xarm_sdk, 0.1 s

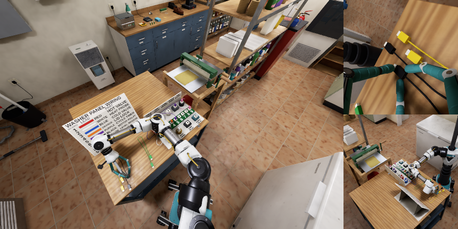R 500 -78 15, -61 37 -71, 61 -36 -71, 23, tips 0 -20 199, 14 7 198, -16 8 199. Base. Head -71 56. Camera 182 -74 902, 18 -53 -83, -95 -32 0
arm.set_servo_cartesian([499.6, -77.8, 15.4, -134.9, -0.1, 59.0])
arm.set_gripper_position(111)
arm.move_thumb(0.0, -20.0, 199.3)
arm.move_index(14.4, 6.9, 198.3)
arm.move_middle(-15.7, 7.9, 198.6)
base.move(0.0, 0.0, 0.0)
head.move(-71.4, 55.8)

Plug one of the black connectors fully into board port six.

arm.set_servo_cartesian([500.1, -77.7, 13.1, -134.9, 0.0, 58.9])
arm.set_gripper_position(95)
arm.move_thumb(0.0, -15.9, 199.2)
arm.move_index(12.8, 7.4, 199.7)
arm.move_middle(-13.2, 7.3, 199.6)
base.move(-0.2, -0.1, 0.0)
